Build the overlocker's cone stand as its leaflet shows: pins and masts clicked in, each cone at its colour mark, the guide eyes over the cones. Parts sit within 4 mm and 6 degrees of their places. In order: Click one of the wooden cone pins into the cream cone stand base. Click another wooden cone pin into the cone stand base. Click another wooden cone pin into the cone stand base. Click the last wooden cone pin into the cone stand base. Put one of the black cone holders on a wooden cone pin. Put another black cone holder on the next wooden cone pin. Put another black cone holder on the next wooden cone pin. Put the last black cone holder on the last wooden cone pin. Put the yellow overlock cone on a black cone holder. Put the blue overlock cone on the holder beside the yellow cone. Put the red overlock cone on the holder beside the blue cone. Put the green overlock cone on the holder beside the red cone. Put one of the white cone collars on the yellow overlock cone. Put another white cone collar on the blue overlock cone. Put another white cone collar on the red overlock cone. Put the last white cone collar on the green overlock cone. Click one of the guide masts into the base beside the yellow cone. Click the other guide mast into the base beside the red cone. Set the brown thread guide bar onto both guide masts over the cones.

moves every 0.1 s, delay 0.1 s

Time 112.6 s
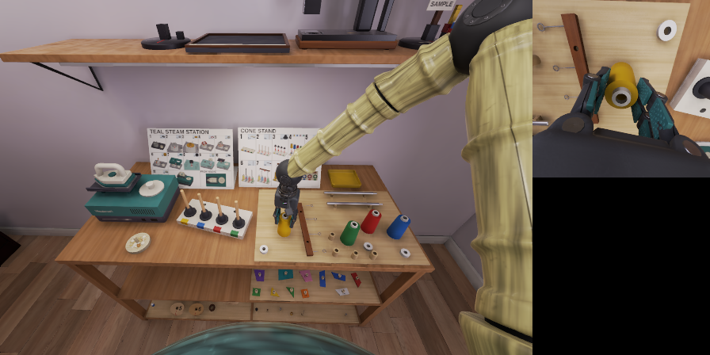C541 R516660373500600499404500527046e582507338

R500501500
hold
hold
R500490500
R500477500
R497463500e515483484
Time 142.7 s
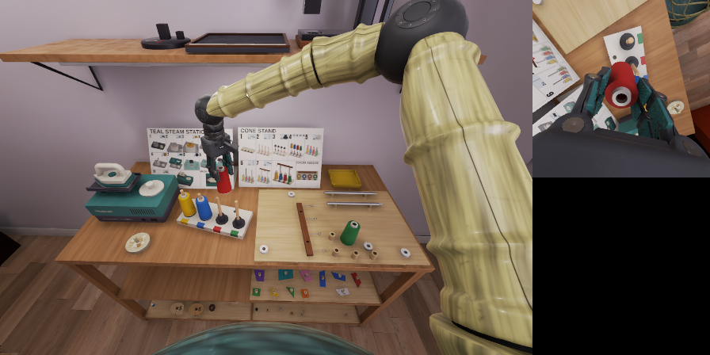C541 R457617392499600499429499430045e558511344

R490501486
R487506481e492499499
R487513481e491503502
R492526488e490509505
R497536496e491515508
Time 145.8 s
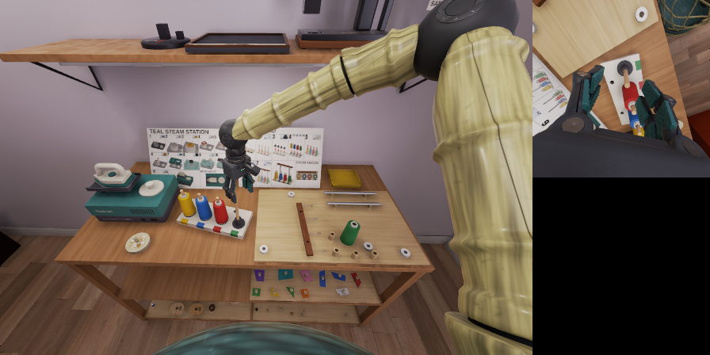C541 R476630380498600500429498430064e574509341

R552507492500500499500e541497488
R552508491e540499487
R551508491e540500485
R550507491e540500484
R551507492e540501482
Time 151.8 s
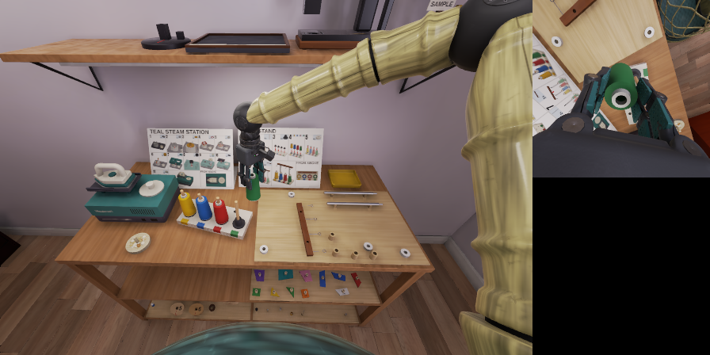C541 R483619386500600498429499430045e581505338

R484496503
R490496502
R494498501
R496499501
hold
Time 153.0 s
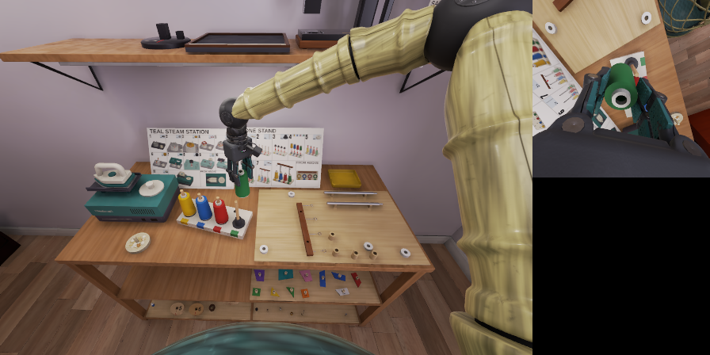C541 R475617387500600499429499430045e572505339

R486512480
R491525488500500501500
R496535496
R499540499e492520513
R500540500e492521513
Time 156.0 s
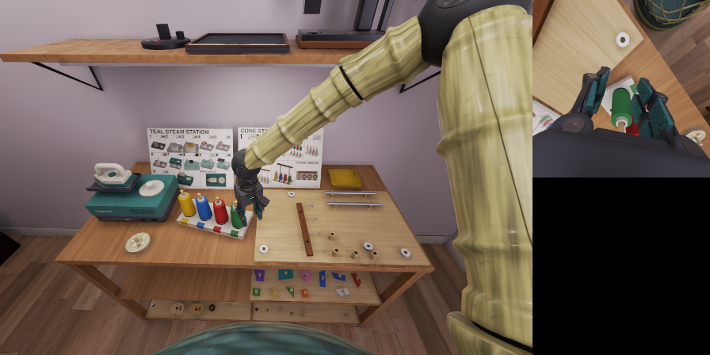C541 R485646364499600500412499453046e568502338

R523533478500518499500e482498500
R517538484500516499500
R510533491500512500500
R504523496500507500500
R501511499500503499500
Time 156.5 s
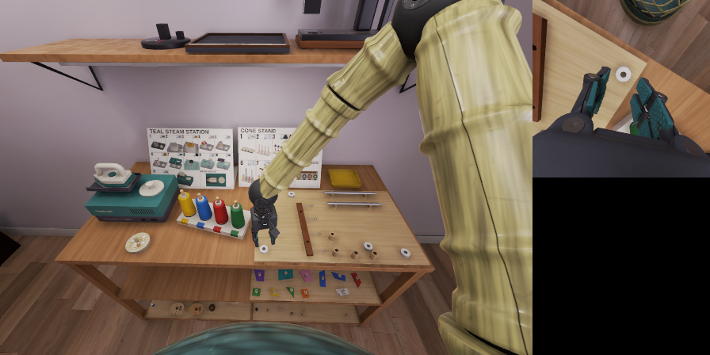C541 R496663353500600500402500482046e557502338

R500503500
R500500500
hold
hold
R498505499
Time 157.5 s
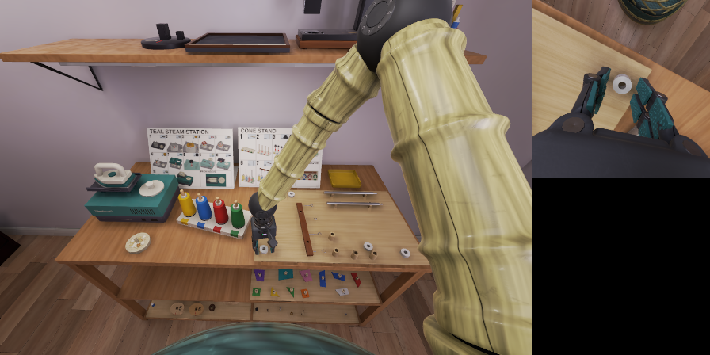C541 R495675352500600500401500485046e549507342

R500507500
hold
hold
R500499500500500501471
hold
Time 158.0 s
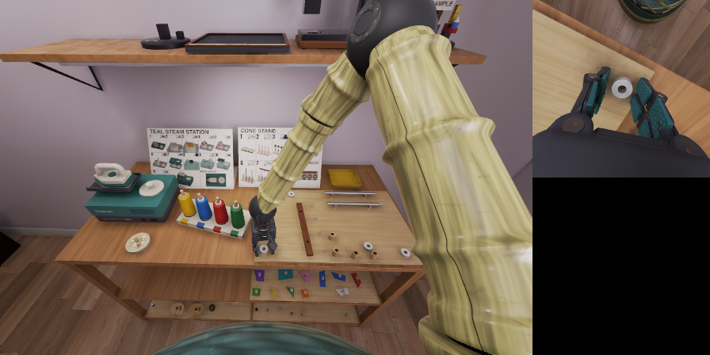C541 R495677352500600500401500485046e545509343

hold
hold
hold
hold
R499489499
R499477499500501500500e516486492
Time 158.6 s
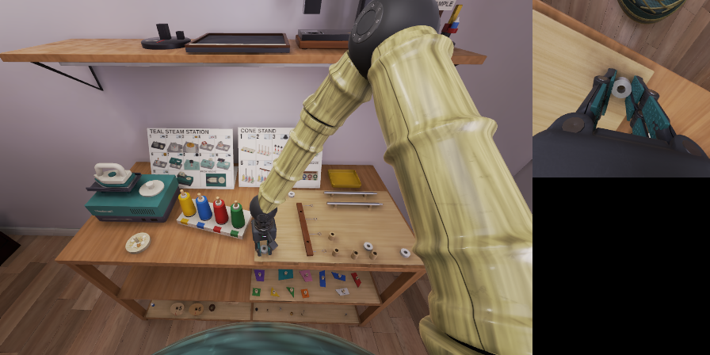C541 R495677352499600500401499485027e546509343

R497464501e525480489
R493455502500502500500e529477486
R487452504500503500500e526479485
R480453507499503500500
R472458511499503500500
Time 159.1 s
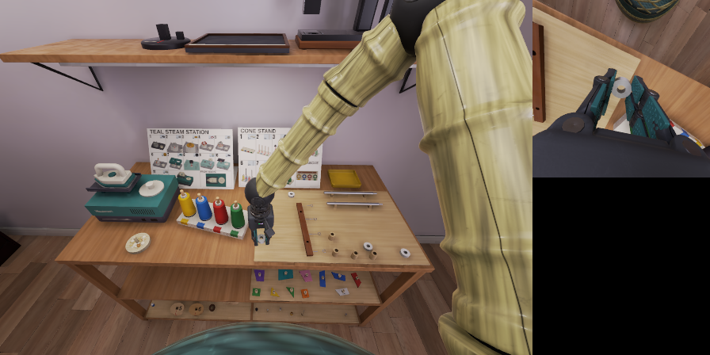C541 R492657353499600501401500488027e557498336

R465465514499503500500
R458473516500503500500e488501501
R454480518500503501500
R453487519500503501500
R452491519500503500500e469511507
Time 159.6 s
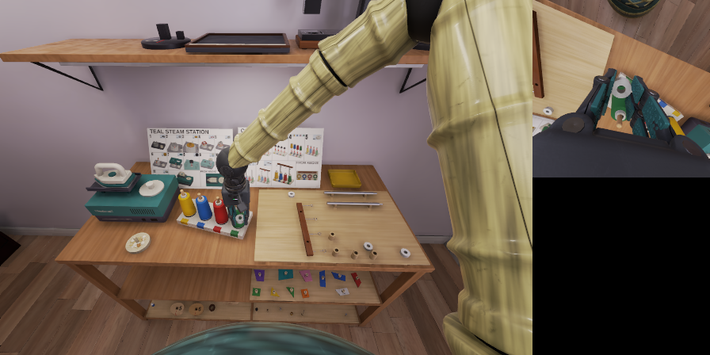C541 R472639361500600500400500494027e555495334

R451495519501503500500e467514508
R451496519501503501500e466515507
R451496519501503501500e466516506
R451496519501503501500e465518506
R451496520501503501500e464519505
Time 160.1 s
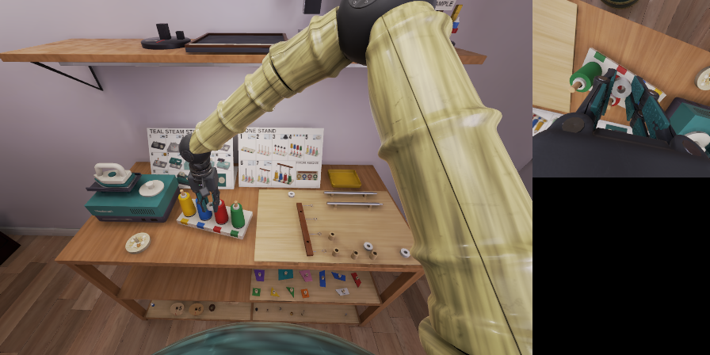C541 R445635371500600500400500500027e536504338

R451497519501503501500e464520503
R455497517e467520502
R462497515501501501500e471518501
R473498511501501501500e479513500
R483499507501501500500e486509500
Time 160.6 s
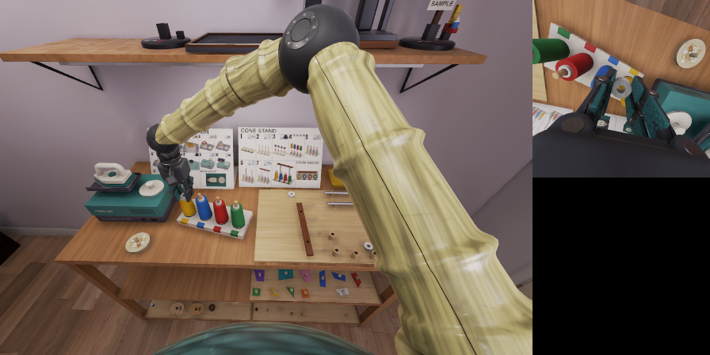C541 R420633380499600500400499504027e518515339

R490498505
R494499503
R497500501
R498500501
hold
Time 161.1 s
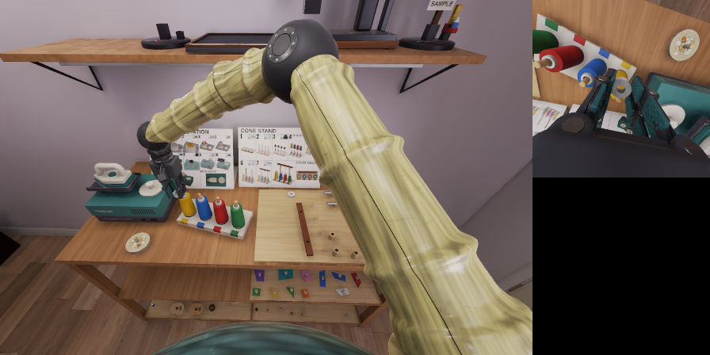C541 R414633382499600500400499505027e513518339

hold
hold
R500501507
R499502515
R497503519
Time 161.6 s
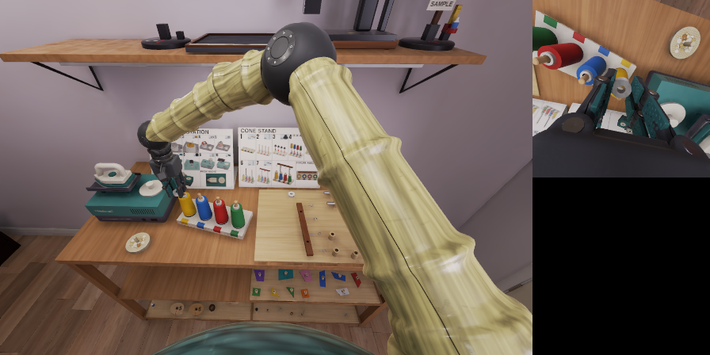C541 R414633385499600500400499505027e512519340

R497504519e501518509
R498504513500500500500e504520511
R499505509e503516508
R500507505e501511505
R499509501
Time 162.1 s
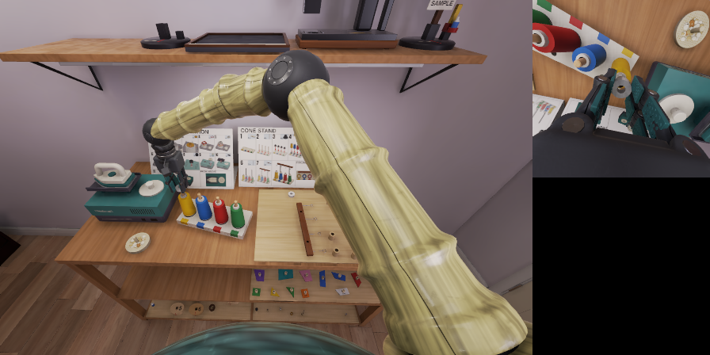C541 R413635393499600500400499505027e513528344

R500512500
R501513500
R501514499
R501513499500500500519
R501508499
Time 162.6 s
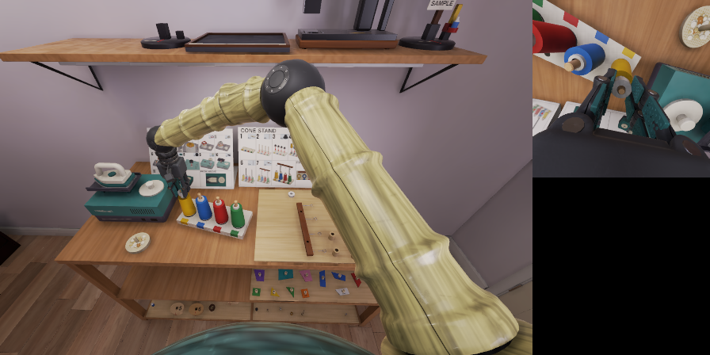C541 R413642393499600500400499505028e512531345

hold
hold
hold
hold
R500489500
R501476500e506488498
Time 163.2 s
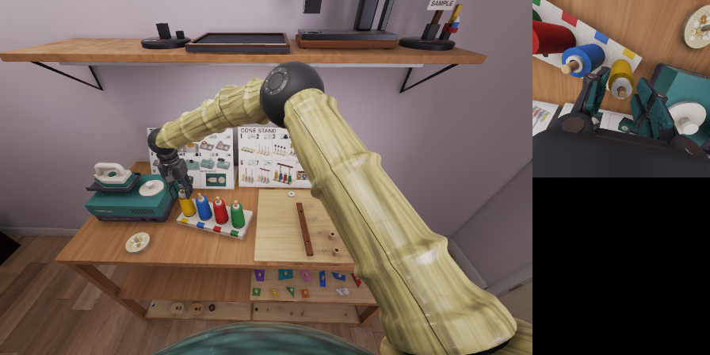C541 R413643392499600500400499505046e512532345

R507463501e513480497
R516458504e519475496
R531468508e529478500
R544484512e538483503
R550500514e540491506
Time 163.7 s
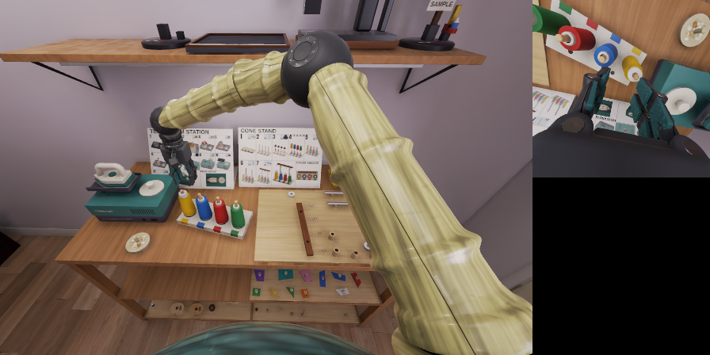C541 R423626396499600500400499505046e521522344

R551510514e538497507
R549517513e536501507
R548519512e534503507
R549520513e533505506
R549520513e533506505
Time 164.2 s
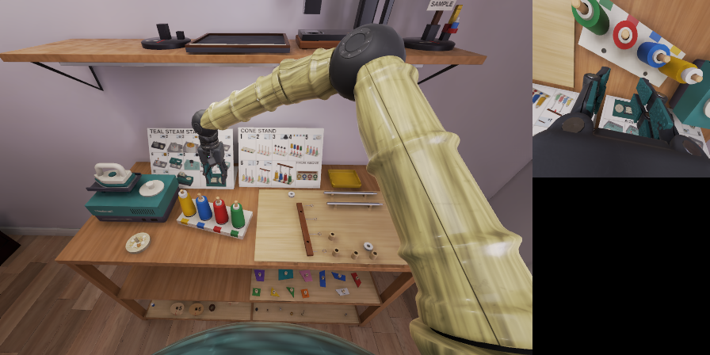C541 R451633403499600500400499505046e542520348

R548521512e532507505
R547520513e531507504
R547521512e530509504
R548520513e531510503
R548520513e530510502
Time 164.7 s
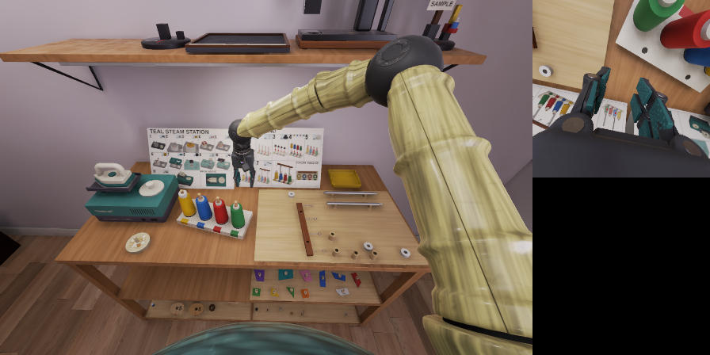C541 R477645411499600500400499505046e560524350

R548521512e529512502
R547521512e529512501
R547520513e528513501
R547520513e528514500
R547520513e527515500
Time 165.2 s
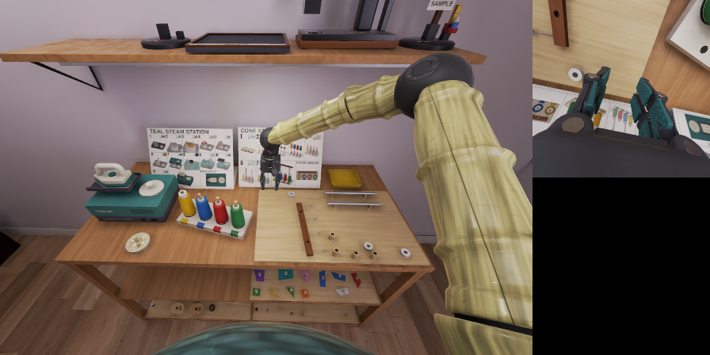C541 R504657419499600500400499505046e577530351

R546519513e526515499
R543518511e523514499
R534515508e518512499
R524509507
R511505503
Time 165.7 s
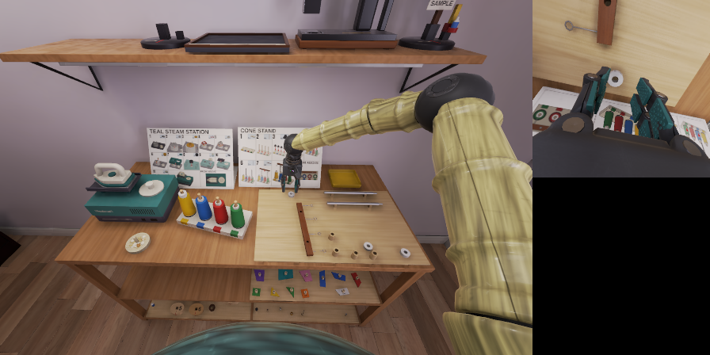C541 R526666425499600500400499505046e591538350

hold
hold
hold
hold
hold
R499509500499500499500
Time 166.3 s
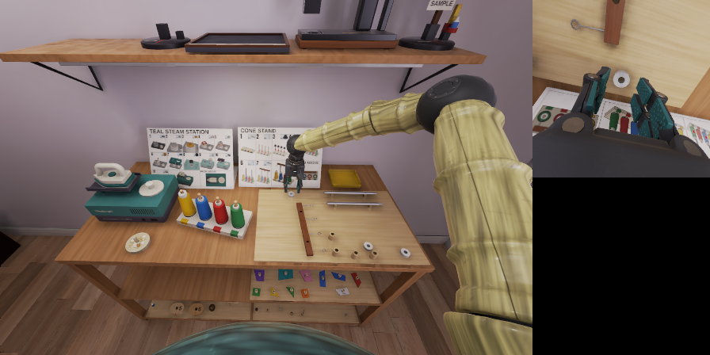C541 R528667426500600500400500505046e593539350

R499519500
R499523500
R500519500
R500511499e501509502
hold
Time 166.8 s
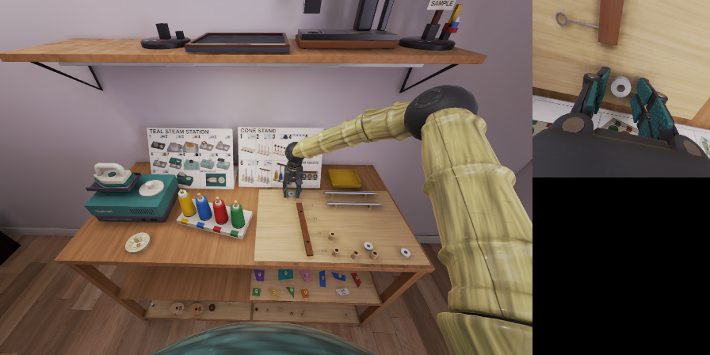C541 R528677426500600499400500505046e590544353

hold
R500500500500500500471
hold
hold
hold
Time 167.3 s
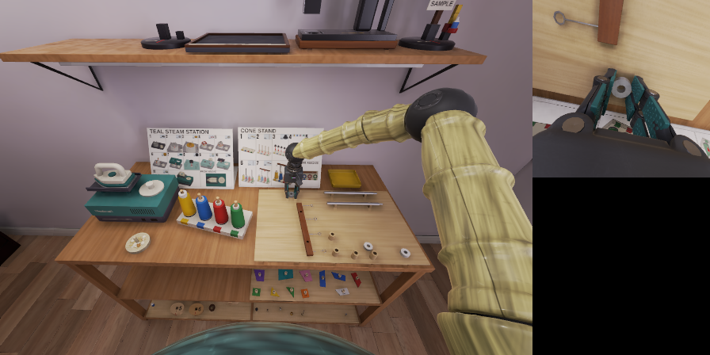C541 R528677426500600499400500505027e590545353

hold
hold
R498490499
R493479498
R479473493
R465473488e484481499
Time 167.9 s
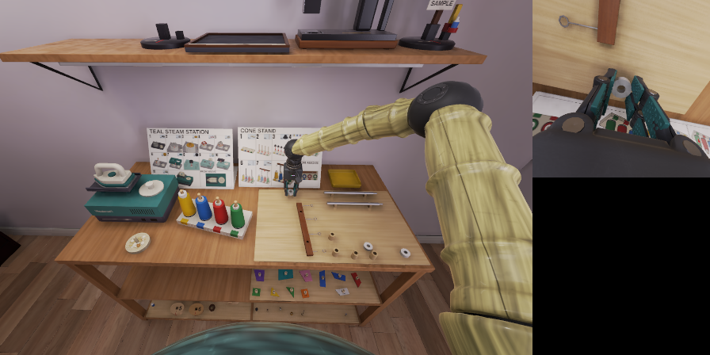C541 R525671425500600500400500505027e590542352

R457474487e479482500
R456477487e476484500
R455479486e474485500
R454479485e474486500
R454479485e473487500
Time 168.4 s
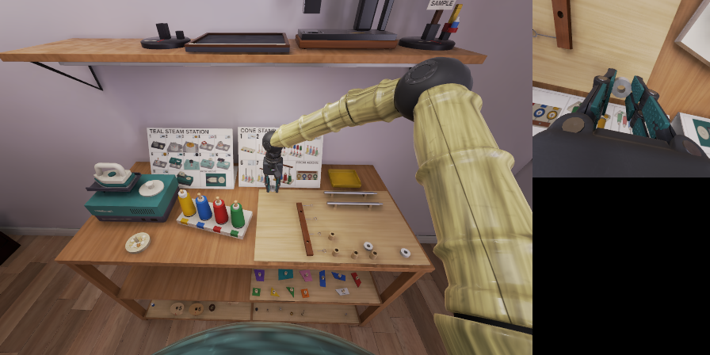C541 R502658417500600500400500505027e578532351

R454480486e472488499
R454481486e471489499
R454481486e471489498
R454480485e471491498
R454480485e471491497
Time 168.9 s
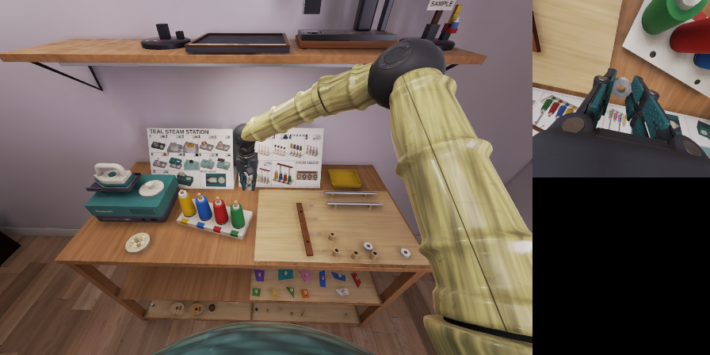C541 R476647409500600499400500505027e562525351

R453481486e470492496
R453481486e469493496
R453482485e469494495
R454483486e468495495
R458486486e470497495
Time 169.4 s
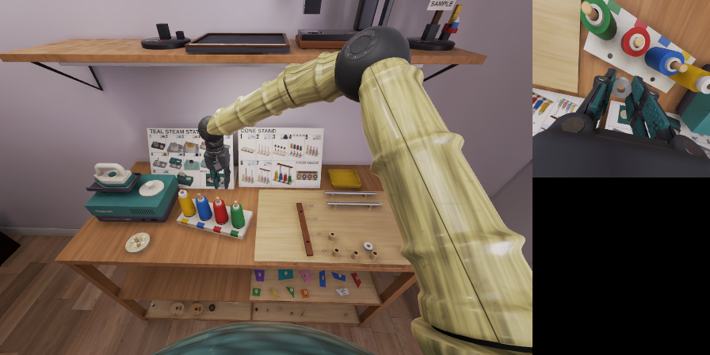C541 R450636400500600499400500505027e545520348

R463489488e474498495
R473495491e481501497
R482499495e488502498
R490501497e493503500
R495503498
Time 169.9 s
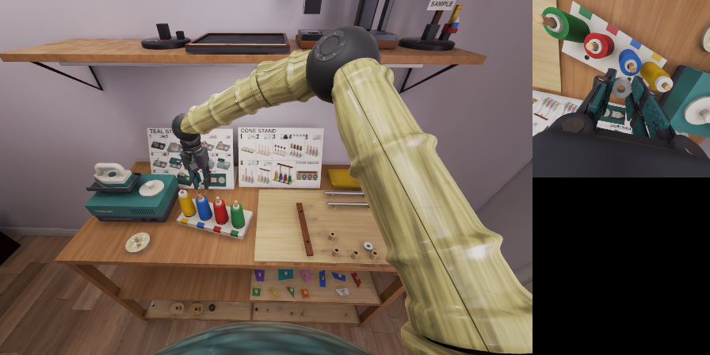C541 R435633395500600499400500505027e532520346

hold
R499502500
hold
hold
hold
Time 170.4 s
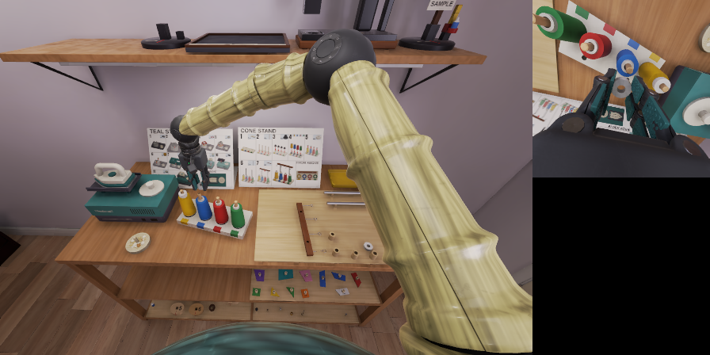C541 R434634395500600499400500505027e530521346

R498500493
R495501486
R494502485
R496504489
R498507494
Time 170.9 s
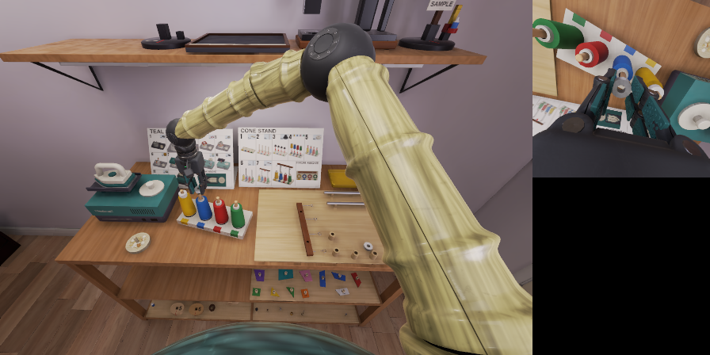C541 R432634390500600499400500505027e529519345

R499510498
R500512499e499507503
R500513499e499507503
R500514499e498507503
R500513499501500500519e498507503
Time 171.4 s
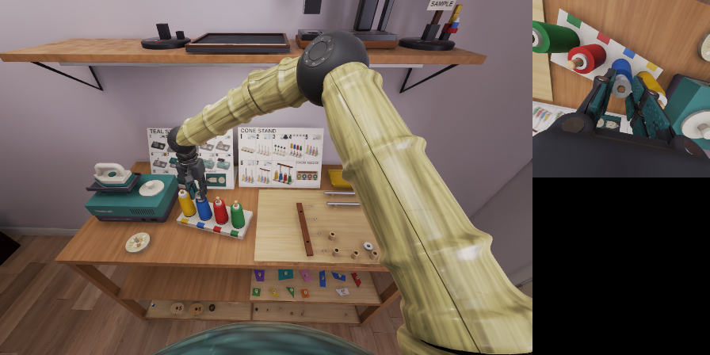C541 R432641388500600499400500505027e528522346

R501509499
hold
R500499500
hold
hold
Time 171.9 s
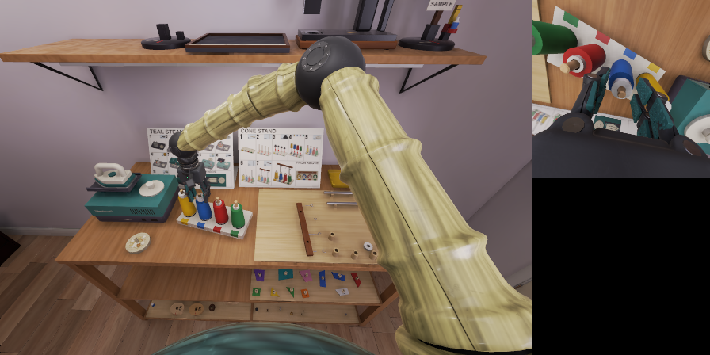C541 R432644388500600500400500505046e527524347

hold
R500489500
R501476499
R507463497
R515457496499499500500e522475492
R530464494e534476493
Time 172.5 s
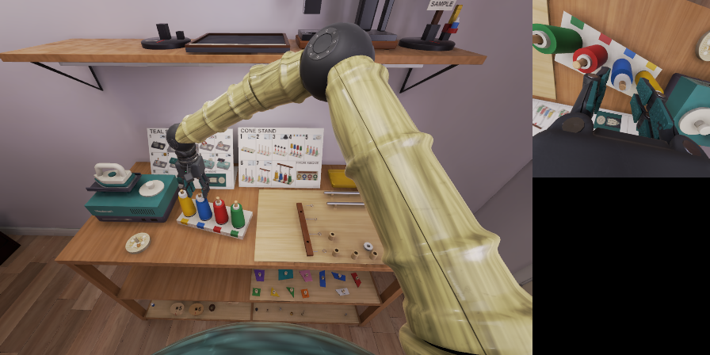C541 R433634388500600500400500505046e530517344

R544479491500499500500e542477493
R551492490500498500500e545481494
R553502489e544486495
R552509489499499500500e542491496
R552513489499498499500e540494496
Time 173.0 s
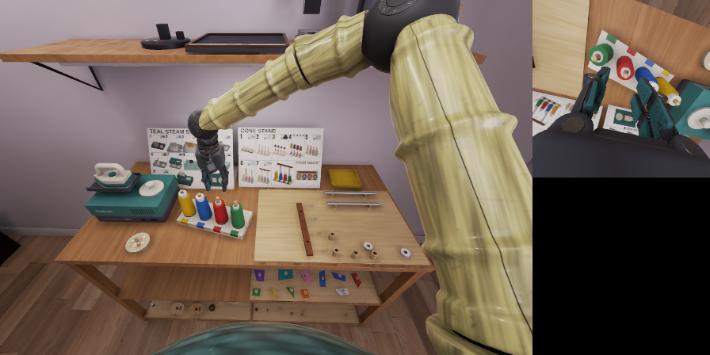C541 R456624384500600500400500503046e552505341

R551515489499498499500e538496495
R551515489499498500500e538497494
R550515489499498500500e538498493
R550515490500498499500e537499493
R551515490500498499500e537500492
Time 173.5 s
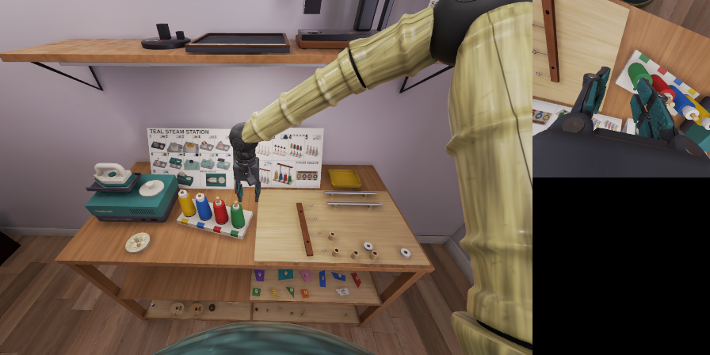C541 R484632378499600500400499499046e574503337

R550514489e537500490
R550515489499498500500e537501489
R550515489e536502489
R550515489500498499500e536503488
R550515489500498499500e536504487
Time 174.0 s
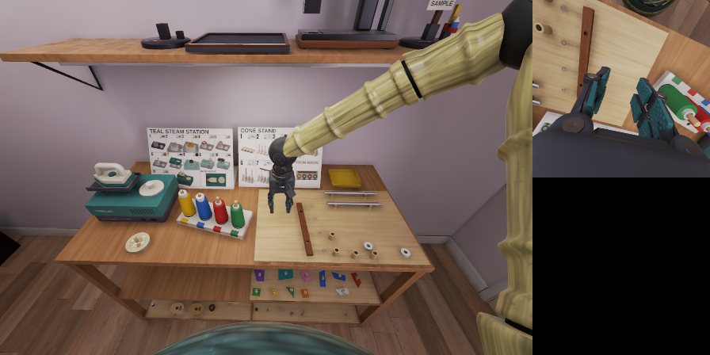C541 R513641373499600500400499495046e595503332

R550515489500498500500e536505486
R550514490500498500500e536505484
R550515489500498499500e536507483
R550515489500498499500e535508482
R550515490e535508481
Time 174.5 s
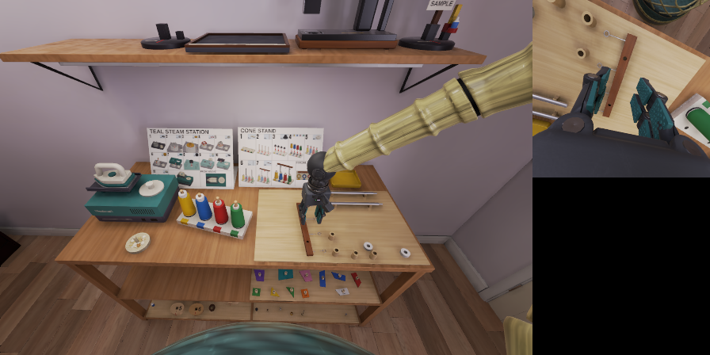C541 R541649368500600500400500491046e616506324

R549514490500498500500e534509480
R549515489e534510479
R550515489500498499500e533511477
R550515490e532511476
R549514490500499500500e531512475
